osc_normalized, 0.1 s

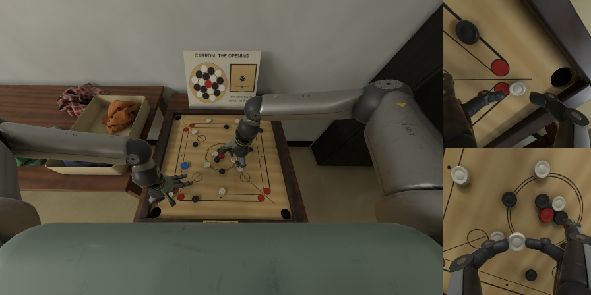R 461 -59 49, -2 15 -99, 87 49 5, 24, tips 0 -22 129, 23 82 143, 0 20 130, -23 84 143. L 303 231 22, 1 1 -100, -63 77 0, 37, tips 0 28 129, 23 -102 129, 0 -27 130, -23 -100 132. Base. Head 0 57. Camera 125 1 678, 54 0 -84, 0 -100 0

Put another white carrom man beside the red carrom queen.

[0.099, 0.044, -0.040, 0.002, -0.009, -0.065, 0.86, 0.000, 0.000, 0.000, 0.000, 0.000, 0.000, 0.000, 0.000, 0.000, 0.000, 0.000, 0.000, 0.000, 0.000, 0.000, 0.000, 0.000, 0.000, 0.41, 0.000, 0.000, 0.000, 0.000, 0.000, 0.000, 0.000, 0.000, 0.000, 0.000, 0.000, 0.000, 0.000, 0.000, 0.000, 0.000, 0.000]
